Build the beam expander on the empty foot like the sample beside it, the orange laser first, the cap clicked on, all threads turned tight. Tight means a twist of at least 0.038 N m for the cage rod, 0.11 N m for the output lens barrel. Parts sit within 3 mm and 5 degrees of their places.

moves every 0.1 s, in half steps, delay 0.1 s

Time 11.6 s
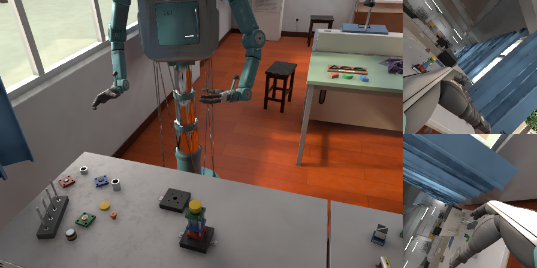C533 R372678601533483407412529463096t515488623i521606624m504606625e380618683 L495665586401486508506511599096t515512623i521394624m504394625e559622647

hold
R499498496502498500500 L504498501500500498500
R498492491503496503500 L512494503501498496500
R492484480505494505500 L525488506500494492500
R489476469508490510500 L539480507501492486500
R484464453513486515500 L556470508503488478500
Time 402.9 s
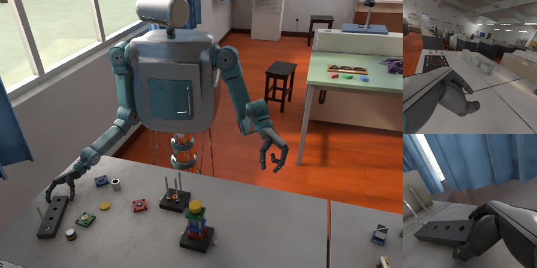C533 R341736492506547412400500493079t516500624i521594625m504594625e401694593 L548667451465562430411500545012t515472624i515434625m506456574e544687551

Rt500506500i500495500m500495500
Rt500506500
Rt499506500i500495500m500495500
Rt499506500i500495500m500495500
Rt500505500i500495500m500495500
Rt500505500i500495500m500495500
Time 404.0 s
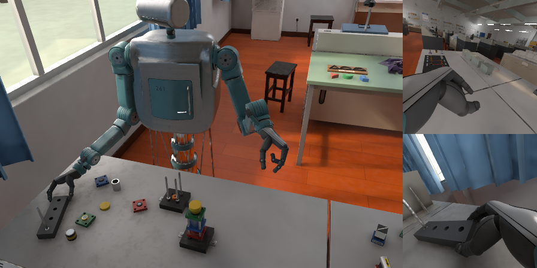C533 R341736492506547412400500493057t515510624i521582626m505582625e401694593 L548667451465562430411500545012t515472624i515434625m506456574e544687551

Rt503539490i499477495m500488497
Rt503539490i499474495m500486497
Rm500485497
hold
Rt504539489
hold
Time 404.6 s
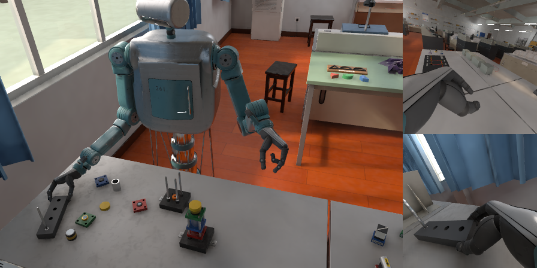C533 R341736492506547412400500493054t515513624i521581625m504582625e401694593 L548667451465562430411500545012t515472624i515434625m506456574e544687551

hold
R500488500506502499500
R500476498512502501500e498500508
R500464498516500502500e492500510
R498460500520500500500
R498456500524500501500e481500504
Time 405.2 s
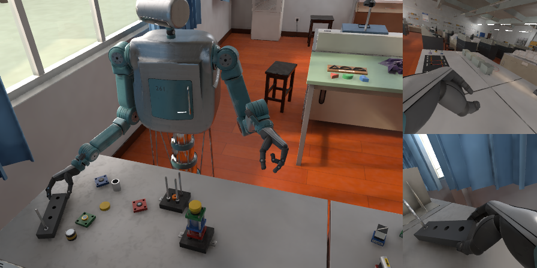C533 R341730492506557418400500493054t515513624i521581625m504582625e400694595 L548667451465562430411500545012t515472624i515434625m506456574e544687551

R500452502526500502500e468498505
R501450504528500502500e458496503
R501448504528500502500e449494497
R499450504530500503500e445490490
R499452504531498501500e445488482
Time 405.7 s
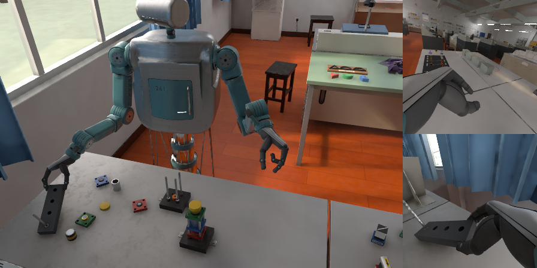C533 R341719494504577436400500494054t515513624i521581625m504582625e389693594 L548667451465562430411500545012t515472624i515434625m506456574e544687551

R499454506529498500500e457488474
R500458508528500502500e470488469
R500464510526500502500
R500468508522500501500
R498474508518500502500
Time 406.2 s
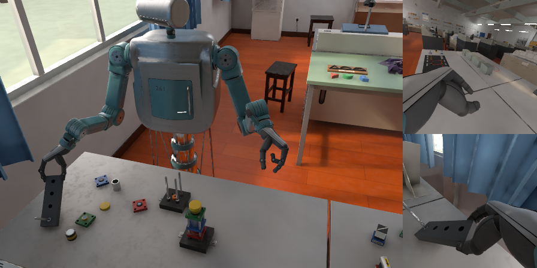C533 R340709496503590456400500493054t515513624i521581625m504582625e381690587 L548667451465562430411500545012t515472624i515434625m506456574e544687551

R499480506514500501500
R500488502508500500500
hold
R500498500502500500500
hold
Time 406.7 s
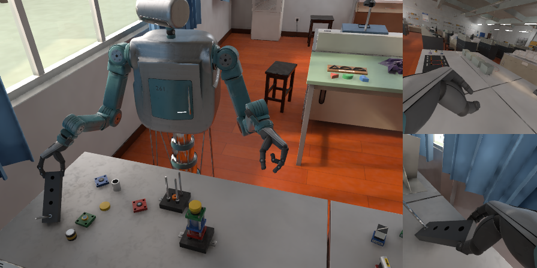C533 R340706497502593463400500493054t515513624i521582625m504582625e380689583 L548667451465562430411500545012t515472624i515434625m506456574e544687551

hold
hold
R502492502506500501500
R501484506512500501500
R498476508518500502500
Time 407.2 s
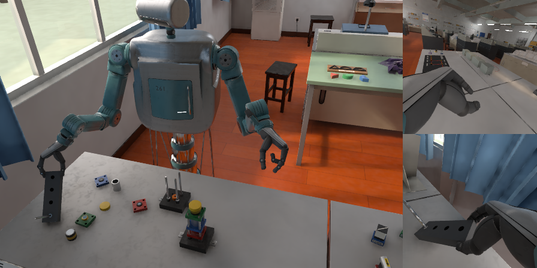C533 R340705498502594467400500494054t516513624i521582625m504582625e379688582 L548667451465562430411500545012t515472624i515434625m506456574e544687551

R500474510522500501500
R499472512524500501500
R499472514526500502500t502539489m500486497
R499474514528500502500
R499476514528498502500
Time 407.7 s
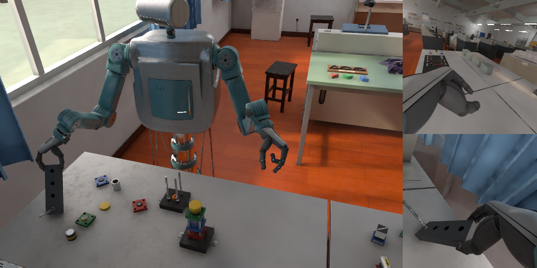C533 R340699502501599489400500494054t516513624i521582625m504582625e375684573 L548667451465562430411500545012t515472624i515434625m506456574e544687551

R499478514526498502500
R499482514524500501500
R500486510520500502500e512494474
R500488508514500501500e539504472
R503488507510498500500e533504479
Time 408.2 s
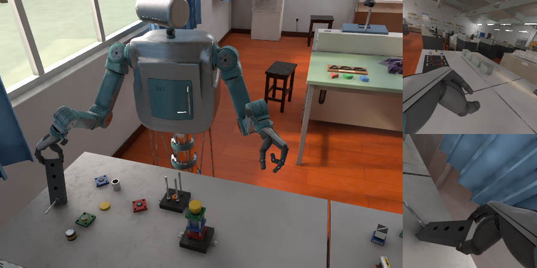C533 R340695506499600509400500493054t516513624i521582625m504582625e377681566 L548667451465562430411500545012t515472624i515434625m506456574e544687551

R502484502e515498489
R500480500502496500500e508496490
R498476500500494500500e513498489
R500474498500494500500e515498487
R500474498500494500500e513496487
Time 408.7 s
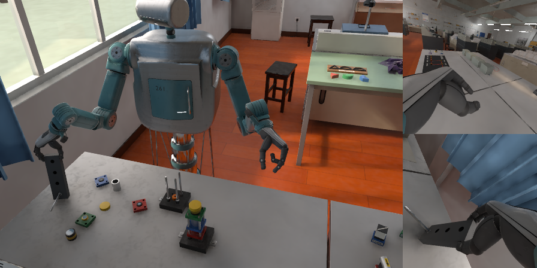C533 R340690506499599512401500489054t515513624i521581626m504582625e380681563 L548667451465562430411500545012t515472624i515434625m506456574e544687551

R502476500e511498488
R500482502500496500500e508498492
R500488500
hold
hold
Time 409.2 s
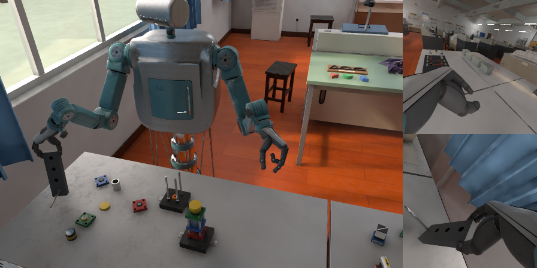C533 R340687506499599513401500486054t515513624i521581626m504582625e382680561 L548667451465562430411500545012t515472624i515434625m506456574e544687551

hold
hold
Rt501539489 B498500500
R500496500 B491500500
B481500500
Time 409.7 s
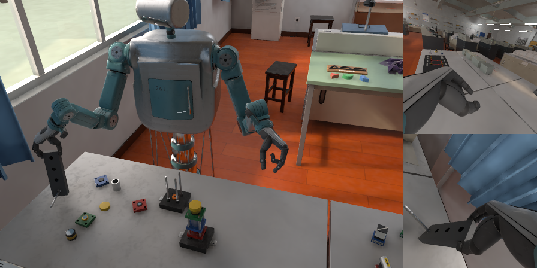C533 R340687507499599513401500486054t514513624i521581626m504582625e382680562 L548667452465562430411500545012t515472624i515434625m506456574e544687553

B471500500
B461500500
B453500500
B447500500
B441500500
